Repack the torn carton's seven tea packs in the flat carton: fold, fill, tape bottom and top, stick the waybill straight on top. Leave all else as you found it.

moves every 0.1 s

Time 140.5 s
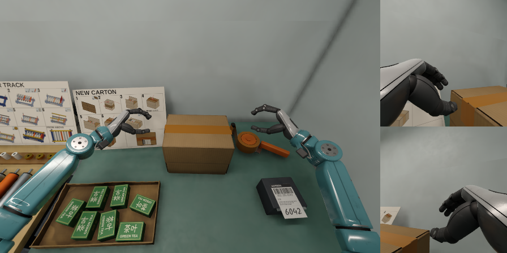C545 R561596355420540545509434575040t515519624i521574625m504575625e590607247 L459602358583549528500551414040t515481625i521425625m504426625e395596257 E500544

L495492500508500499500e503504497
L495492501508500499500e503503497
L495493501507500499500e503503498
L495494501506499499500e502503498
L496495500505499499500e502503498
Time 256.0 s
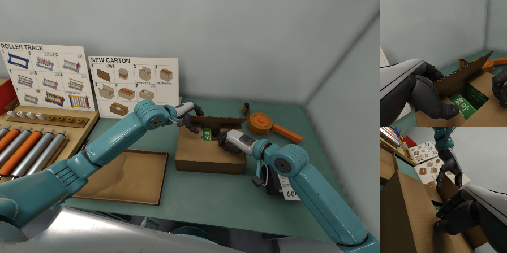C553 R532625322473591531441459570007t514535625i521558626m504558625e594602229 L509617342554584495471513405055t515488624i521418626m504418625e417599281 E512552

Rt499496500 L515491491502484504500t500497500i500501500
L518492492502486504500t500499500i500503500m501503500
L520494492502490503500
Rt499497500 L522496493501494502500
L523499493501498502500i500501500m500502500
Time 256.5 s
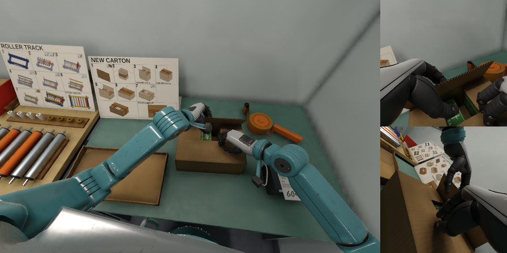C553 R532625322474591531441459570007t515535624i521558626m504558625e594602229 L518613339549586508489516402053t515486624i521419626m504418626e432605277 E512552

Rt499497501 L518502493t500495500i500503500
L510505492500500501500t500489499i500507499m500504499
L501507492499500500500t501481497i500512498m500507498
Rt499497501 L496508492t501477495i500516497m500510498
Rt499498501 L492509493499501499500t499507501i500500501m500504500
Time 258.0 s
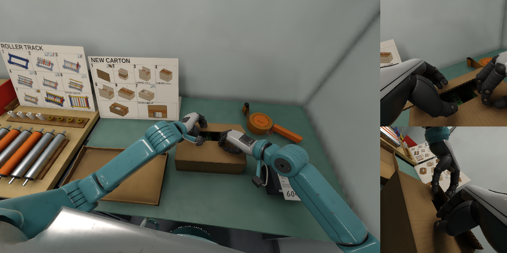C553 R532625322474591531441459570007t515536624i521558626m504558625e594602229 L513619334552585509489517402045t515483624i521424626m504422626e425607270 E512552

Lm500511497
hold
L498505498
L491508497498499499500
L484511497498499498500
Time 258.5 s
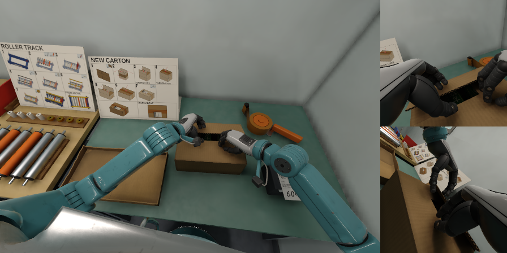C553 R532625322474591531441459570007t515536624i521558626m504558625e594602229 L510620333553584509490517402043t515483624i521424626m504426624e423607269 E512552

L481513497498499498500
L481513498498499498500m499505499
L482513499497499498500m499503500
Rt499498501 L483512500495499498500m499501501
L484511501494499499500m499499501
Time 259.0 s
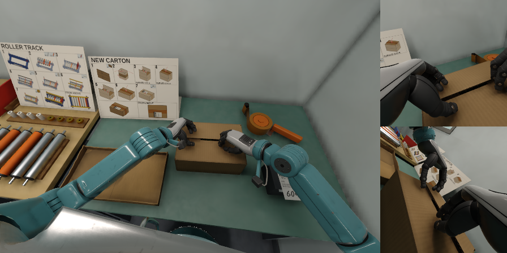C553 R532625322474591531441459569006t515536624i521558626m504558625e594602229 L502625333557582506492513401041t515483624i521424626m504430624e414606265 E512552

L486510502494500500500m499498502
Rt500498501 L492507502496500500500m500496502
Lm500496502
Lm500494502
L499504501m499493502
R502501500 Lm499492502
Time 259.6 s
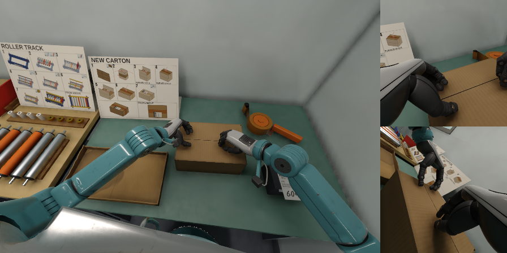C553 R532625322474591531441459570006t515537624i521558626m504558625e594602229 L499626333557582503492509401042t516483624i521424626m504429625e411604265 E512552

R510490500t500497501 Lt499500500m499492502
R519478499 Lm499491502
R523471498t500499500e518488500 Lm499492501
R520475499t500501499 Lt498500500
R511486500t500502499 Lm499494501
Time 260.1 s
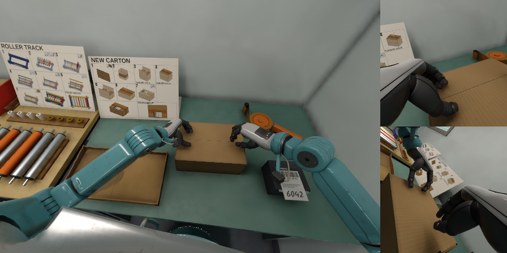C553 R541614321474591531441459569008t515535625i521558626m504558625e601598229 L499625333557582503492509401045t516483624i521424626m504422625e411604265 E512552

Lt497500500
R501500501
R500500501 Lm500497501
R507501505499503501500t500496500i500504499m500504500
R526504517495514502500t500490500i500509499m500510500
R545506529491525504500t500485500i500515500m500513500 Lt496500500m500498501
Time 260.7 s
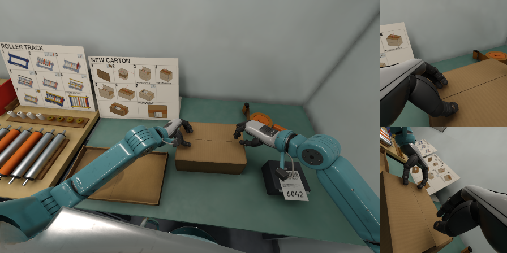C553 R544614322474592531444460572010t515535624i521559625m504559625e602597229 L499625333557582503492509401045t516483625i521424626m504422625e411604265 E512552

R552506533490529505500t500484500i500516500m500514500 Lt496500499
R554506534490530504500m500511500 Lm500499501
R554507535490530504500i500506500
R554507535490531504500t500497500
R553510534490531504500 Lt496499500
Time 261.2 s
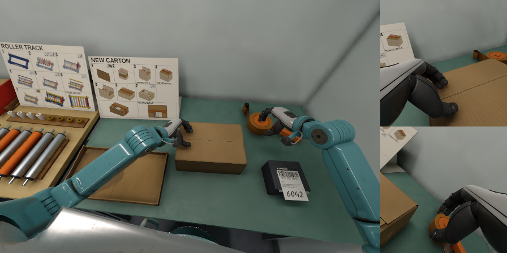C553 R575618341481595525499475597045t515517624i521577625m504577625e598598237 L499625333557582503493509401046t516483624i521424626m504422625e411604265 E512552

R551513532490530504500 Lm499499501
R548518531490530504500 Lt495499500
R546523530490531504500 Lm499500501
R544527529490531504500
R538525525491526503500
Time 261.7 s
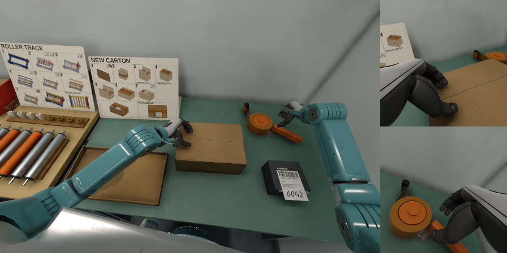C553 R601628356483597516552495585046t515516624i521577625m504577625e590593256 L499625333557582503493509401045t515483624i521424626m504423626e411604265 E512552

R522515514495515501500
Lt496498500
R501500501500501499500 Lm500500501
Lm500501500
hold
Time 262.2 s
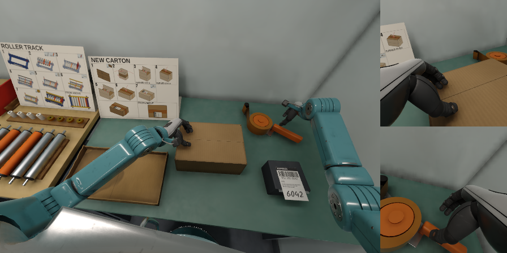C553 R607632359484598513563500577046t515516624i521577625m504577625e588589262 L499625333557582503493509401045t515483624i521424626m504423626e411604265 E512552

R499504500
R499514500500501500500 Lm500501500
R500523499 Lt496498500
R500525500500501500500
R499524500
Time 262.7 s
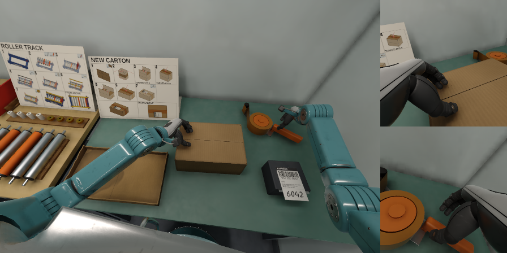C553 R607640359484598513564500577046t515516624i521577625m504577625e587590262 L499625333557582503492509401045t515483625i521424626m504423626e411604265 E512552

R499522500
R500518500
R500510500 Lm500502500
hold
R500501500 Lm500502499
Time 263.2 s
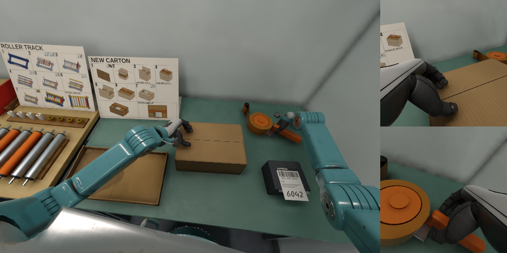C553 R607647359484598514564500577046t515516624i521577625m504577625e585590263 L499625333557582503492509401045t515483625i521424626m504423626e411604265 E512552

Rt500505500i500496500m500496500
Rt500506500i500495500m500495500 Lm500502499
Ri500495500 Lt497498499
Rt500504500i500495500m500495500
Rt500504500i500495500m500495500 Lm500502500
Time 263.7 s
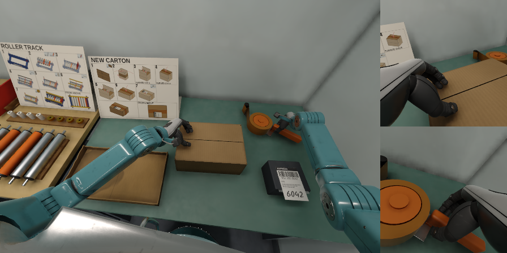C553 R607647359484598514564500577035t515522624i521572625m504572625e585590263 L499625333557582503492509401044t515482624i521424626m504423625e411604265 E512552

Rt500504500i500495500
Rt500504500i500495500m500495500
Rt500504500i500495500m500495500 Lm499502501
Rt500504500i500495500
Rt500504500i500495500m500495500
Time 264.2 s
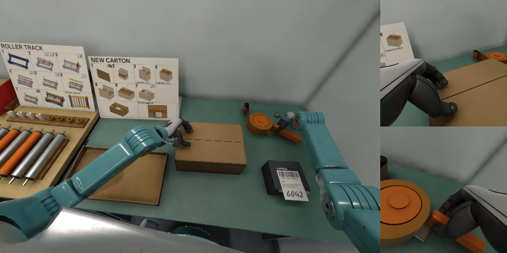C553 R607647359484598514564500577022t515528624i521564625m504564625e585590263 L499625333557582503492509401044t515482624i521424626m504424625e411604265 E512552

Rt500504500i500499500m500495500
Rt500502500i500498500m500499500 Lt498499500
Rt501512496i500492497m500497498
Rt502522492i499485495m500494497
Rt503527490i499482493m500492496
Rt502525490 Lt498500500
Rt503526490i499482493m500491496
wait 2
R503486499495500493500
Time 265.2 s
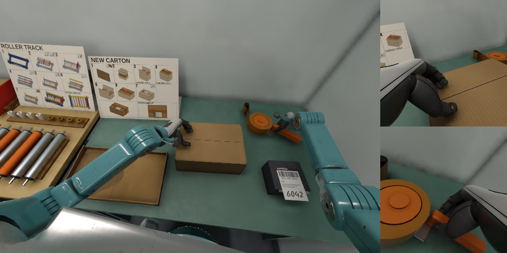C553 R607647359484598514564500577016t515531624i521562625m504562625e585590263 L499625333557582503492509401044t515482624i521424626m504424625e411604265 E512552

R506472496489500487500
R506464497487500484500 Lt499500500
R505464497487500484500
R503465498487500485500
R501467499487500485500
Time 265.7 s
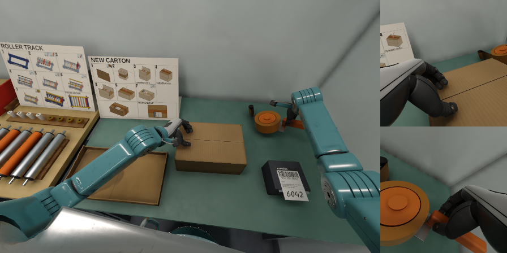C553 R610629356513599490564499577016t515530624i521561625m504562624e585585268 L499625333557582503492509401044t515482624i521424626m504424625e411604265 E512552

R499470501486500484500
R498470502486500484500
R497469503487500485500
R496469504488499485500
R494470504490494488500
